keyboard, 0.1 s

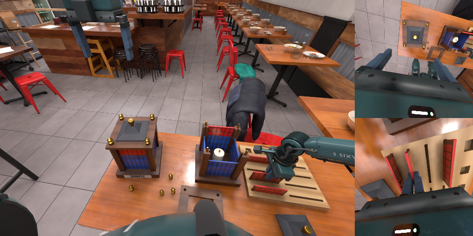R 368 570 288, 0 100 0, 16 0 99, 5. L -183 129 401, 0 100 0, 99 0 -17, 110. Base. Camera 639, 0 67 75, 100 0 0

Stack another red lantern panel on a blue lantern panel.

R> a6 r20 w6 x5
